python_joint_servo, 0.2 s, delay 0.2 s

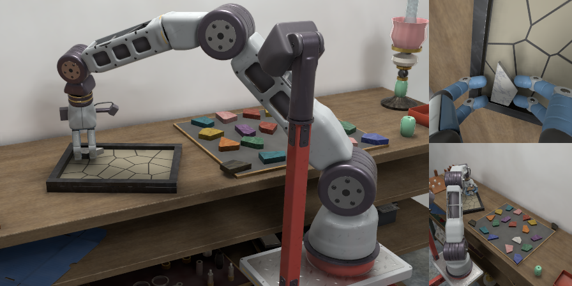R joints -48 37 75 -10 64 -115, 797 472 24, 17 -4 -98, -96 23 -18, 42, tips 18 -29 131, 18 29 130, -18 29 130, -18 -29 131. Torso joints 176. Camera -588 785 620, 83 -41 -38, -44 -90 1
arm.servo_j([-0.836, 0.641, 1.305, -0.173, 1.118, -2.004])
arm.gripper.move(0.042)
arm.move_thumb(0.018, -0.029, 0.131)
arm.move_index(0.018, 0.029, 0.130)
arm.move_middle(-0.018, 0.029, 0.130)
arm.move_ring(-0.018, -0.029, 0.131)
torso.move(0.176)

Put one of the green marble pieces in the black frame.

arm.servo_j([-0.812, 0.665, 1.261, -0.171, 1.129, -2.065])
arm.move_thumb(0.018, -0.028, 0.131)
